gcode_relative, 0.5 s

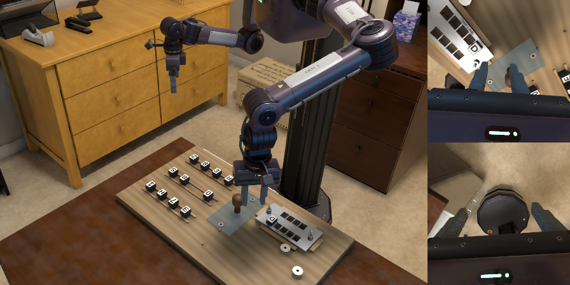R 418 -146 892, 0 0 -100, -34 -94 0, 110. L 395 510 874, 0 0 -100, 97 -26 0, 36. Base. Camera 778 1218 1656, -28 -75 -60, -94 35 1

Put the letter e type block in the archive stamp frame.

T1 G91 G1 X0.3 Y0.1 Z-0.1
T2 G91 G1 X65.4 Y-36.5 Z-0.3 A-0.2 B0.1 C-55.6 S35.9
